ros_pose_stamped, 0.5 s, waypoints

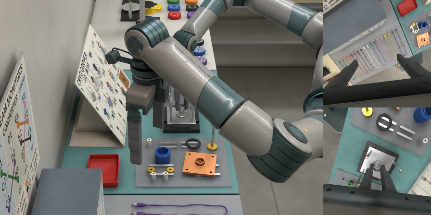R 568 -79 857, 0 0 -100, 81 58 0, 23. L 451 560 1212, 0 0 -100, 0 -100 0, 128. Base. Camera 105 1450 1979, 27 -77 -58, -94 -34 1
right_pose: {position: {x: 0.5681, y: -0.0794, z: 0.8566}, orientation: {x: -0.457, y: -0.889, z: 0.000, w: 0.002}}
right_gripper: {position: 0.0227}
left_pose: {position: {x: 0.4514, y: 0.5604, z: 1.2116}, orientation: {x: 1.000, y: 0.001, z: -0.001, w: 0.000}}
left_gripper: {position: 0.1280}
base: {forward: 0.0000, left: 0.0000, turn_left: 0.000}

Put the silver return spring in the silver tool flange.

right_pose: {position: {x: 0.5698, y: -0.0800, z: 0.8490}, orientation: {x: -0.458, y: -0.889, z: 0.000, w: 0.002}}
right_gripper: {position: 0.0123}
left_pose: {position: {x: 0.4520, y: 0.5602, z: 1.2119}, orientation: {x: 1.000, y: 0.001, z: -0.001, w: -0.001}}
base: {forward: -0.0002, left: 0.0003, turn_left: 0.000}
